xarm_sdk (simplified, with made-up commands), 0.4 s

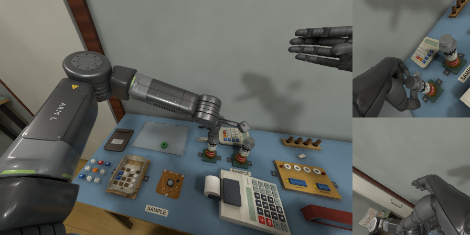R 462 -113 505, -20 98 -3, 98 20 -1, 96, tips 15 -12 123, 21 106 124, 4 106 125, -13 107 122, -28 104 102. L 496 26 145, -1 0 -100, -98 20 1, 22, tips 17 -21 107, 17 -72 107, 6 -43 74, -10 -40 66, -22 -39 60. Camera 104 31 567, 70 28 -65, 36 -93 -2
right.set_servo_cartesian([461.6, -113.4, 505.0, -162.3, -88.2, 83.5])
right.set_gripper_position(850)
right.move_thumb(15.0, -12.0, 123.1)
right.move_index(21.1, 105.6, 124.2)
right.move_middle(4.0, 106.3, 125.3)
right.move_ring(-12.5, 106.7, 121.6)
right.move_little(-28.1, 104.4, 102.2)
left.set_servo_cartesian([495.8, 25.6, 145.5, 179.4, -0.2, -101.5])
left.set_gripper_position(191)
left.move_thumb(16.9, -21.3, 106.8)
left.move_index(17.0, -72.3, 107.4)
left.move_middle(6.5, -43.4, 74.4)
left.move_ring(-9.8, -40.1, 66.2)
left.move_little(-21.6, -38.7, 59.7)

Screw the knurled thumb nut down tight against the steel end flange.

right.set_servo_cartesian([461.4, -114.7, 504.8, -165.0, -88.2, 86.3])
left.set_servo_cartesian([494.7, 24.3, 145.0, 179.8, 0.2, -52.1])
left.move_thumb(16.9, -21.4, 106.8)
left.move_index(17.3, -73.1, 107.6)
left.move_middle(6.5, -43.4, 74.5)
left.move_ring(-9.8, -40.2, 65.6)
left.move_little(-21.3, -38.6, 59.7)
